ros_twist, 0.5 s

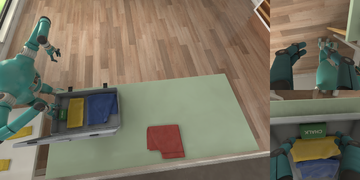R 446 -253 95, 7 9 -99, -21 97 8, 110, tips 0 -63 146, 12 64 147, -12 63 147. L 337 232 222, 0 1 -100, 0 -100 -1, 47, tips 0 33 146, 12 -32 147, -12 -32 147. Base. Camera 1138 -510 1269, -3 41 -91, 100 9 0

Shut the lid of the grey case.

right_twist: {linear: {x: -0.010, y: 0.000, z: 0.125}, angular: {x: -0.05, y: -0.10, z: 0.00}}
right_gripper: {position: 0.103}
right_thumb: {thumb_x: 0.000, thumb_y: 0.003, thumb_z: 0.000}
right_index: {index_x: 0.000, index_y: -0.003, index_z: -0.001}
right_middle: {middle_x: 0.000, middle_y: -0.002, middle_z: -0.001}
left_twist: {linear: {x: 0.000, y: 0.000, z: 0.000}, angular: {x: 0.00, y: 0.00, z: 0.00}}
left_gripper: {position: 0.047}
left_thumb: {thumb_x: 0.000, thumb_y: 0.000, thumb_z: 0.000}
left_index: {index_x: 0.000, index_y: 0.000, index_z: 0.000}
left_middle: {middle_x: 0.000, middle_y: 0.000, middle_z: 0.000}
cmd_vel: {linear: {x: 0.000, y: 0.000}, angular: {z: 0.000}}
